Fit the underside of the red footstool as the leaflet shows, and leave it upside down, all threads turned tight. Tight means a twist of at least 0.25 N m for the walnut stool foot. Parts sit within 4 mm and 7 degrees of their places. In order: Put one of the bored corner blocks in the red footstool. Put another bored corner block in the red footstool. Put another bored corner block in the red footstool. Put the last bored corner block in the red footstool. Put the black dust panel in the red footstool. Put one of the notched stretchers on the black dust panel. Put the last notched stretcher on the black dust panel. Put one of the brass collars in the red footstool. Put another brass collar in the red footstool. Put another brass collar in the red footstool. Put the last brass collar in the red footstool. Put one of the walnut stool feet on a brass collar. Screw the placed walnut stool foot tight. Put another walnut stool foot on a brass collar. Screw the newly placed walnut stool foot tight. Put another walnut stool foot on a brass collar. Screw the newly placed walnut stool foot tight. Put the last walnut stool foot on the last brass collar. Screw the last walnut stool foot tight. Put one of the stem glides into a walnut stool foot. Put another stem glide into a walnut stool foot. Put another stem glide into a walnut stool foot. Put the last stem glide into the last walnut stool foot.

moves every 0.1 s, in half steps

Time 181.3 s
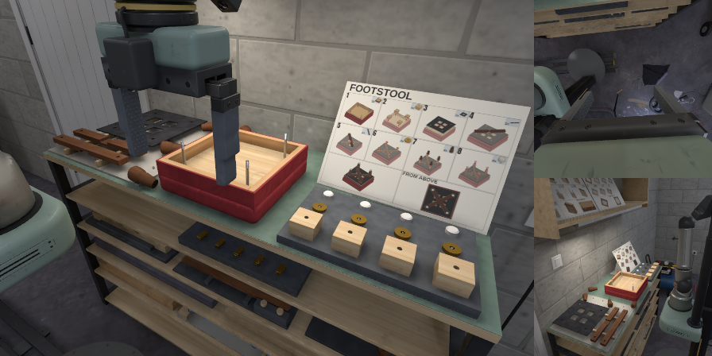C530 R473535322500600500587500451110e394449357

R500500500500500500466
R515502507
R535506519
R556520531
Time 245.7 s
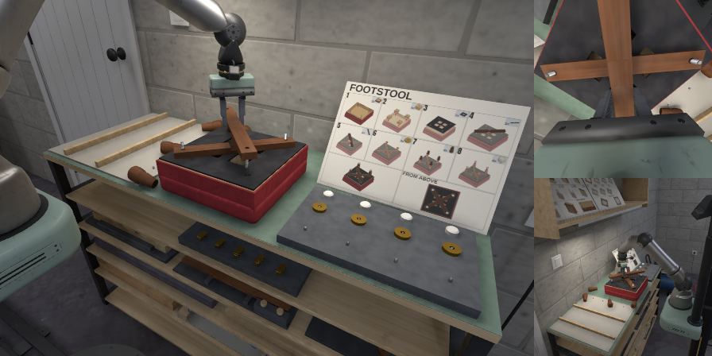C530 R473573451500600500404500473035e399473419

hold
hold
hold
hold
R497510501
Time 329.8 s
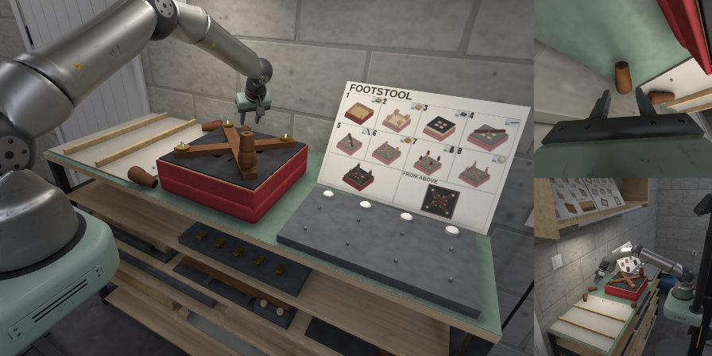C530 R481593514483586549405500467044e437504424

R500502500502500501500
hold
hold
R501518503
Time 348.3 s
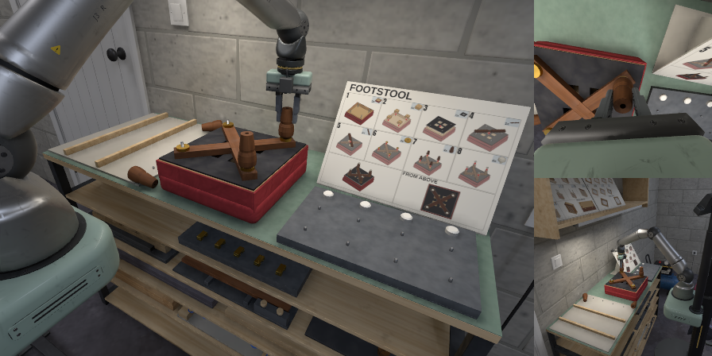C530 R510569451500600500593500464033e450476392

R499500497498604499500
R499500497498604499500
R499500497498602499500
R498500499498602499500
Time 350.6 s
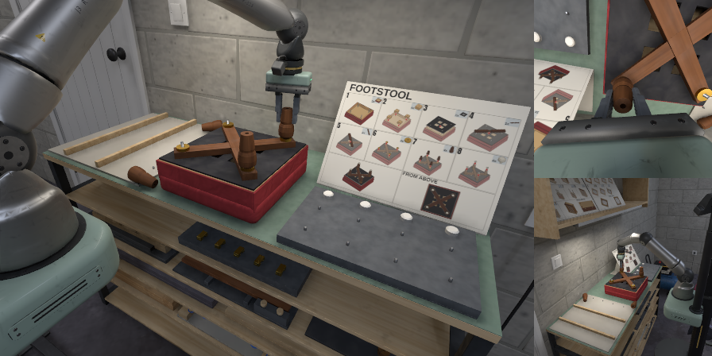C530 R510569450500600500404500528034e435481409

hold
hold
R500502500
R500502500499492502500
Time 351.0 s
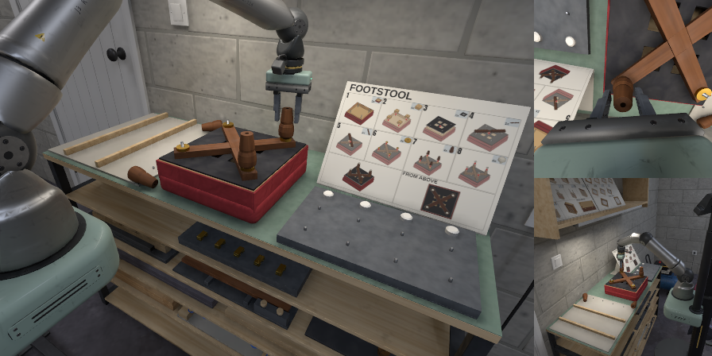C530 R510569451500600500404500528043e435481409

R500500500500460500500
R500500500500426500500
R498500499500408500500e511492485
R500500500500400500500
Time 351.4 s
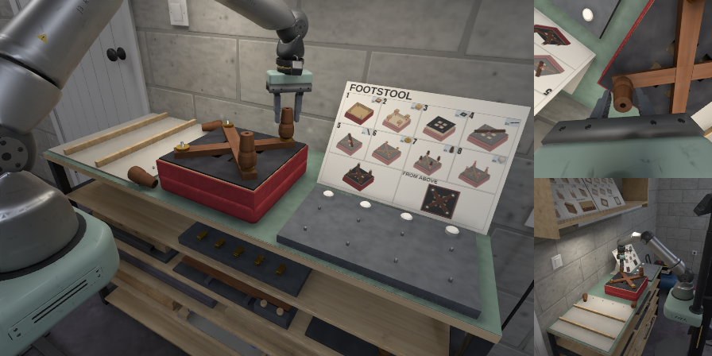C530 R510569450500600500405500470043e437480407

R500500500500398500500
R503500499500398500500
R500500500499398502500
R499498502499396502500
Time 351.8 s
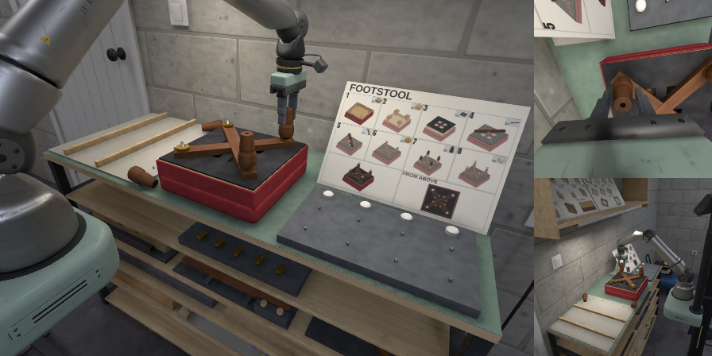C530 R510569450500600499455499411043e441478402

R500500500500398500500
R500502500502398501500
R498500499499398502500
R500498500500398500500
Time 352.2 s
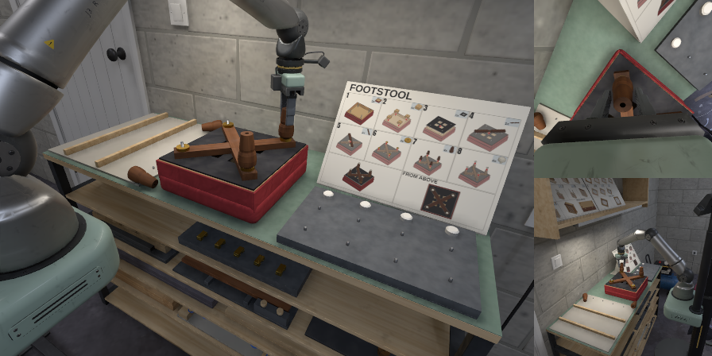C530 R510569450500600499523499403043e445476398

R500500500500398500500
R501500498500398500500
R500500500500396500500
R500500500500396500500
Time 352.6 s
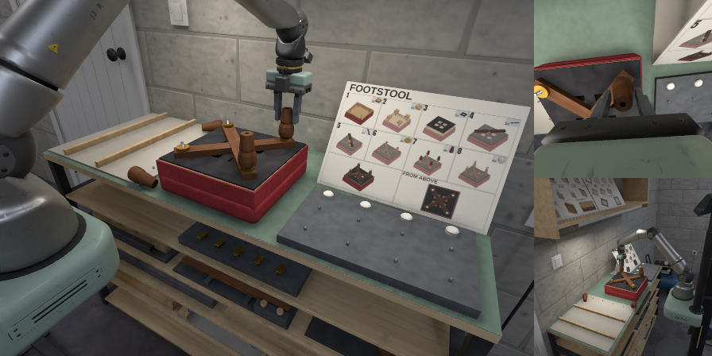C530 R510569450500600500591500458043e449475393

R500500500500398500500
R500500500499398502500
R500500500499396502500
R502502501500398500500
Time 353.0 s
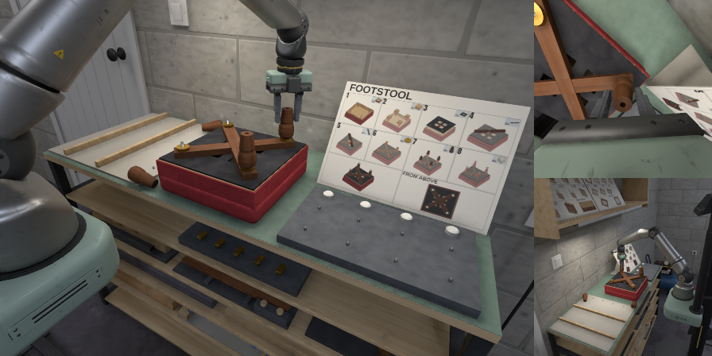C530 R510569450500600499593500536043e454476389

R500500500500398500500
R500500500500398500500
R500500500502398501500
R498500499502398501500
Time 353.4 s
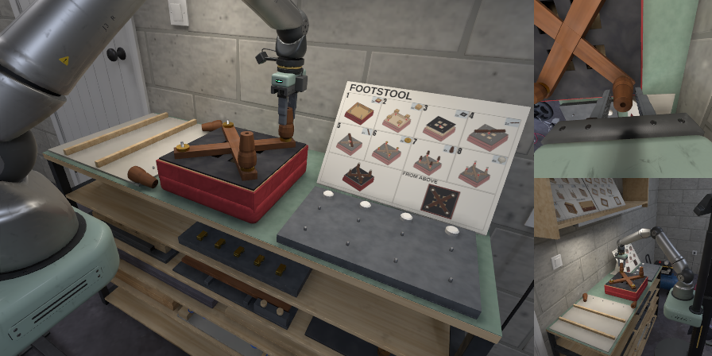C530 R510569450500600500540500592043e458477385

R500500500500398500500
R500500500500404500500
R500502500500428500500
R500502500500456500500
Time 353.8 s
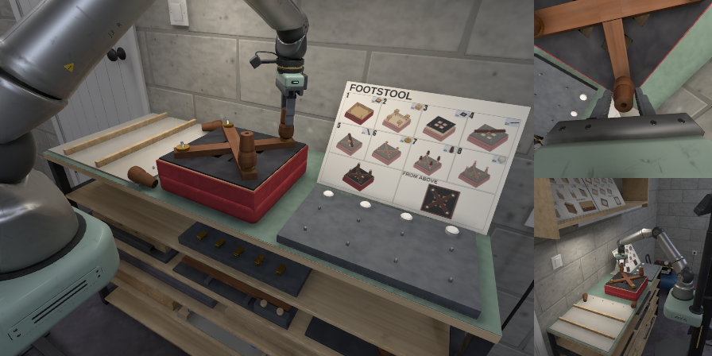C530 R510569450500600500478500598043e462478381

R499502502500478500500
hold
hold
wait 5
R500500500500500500460
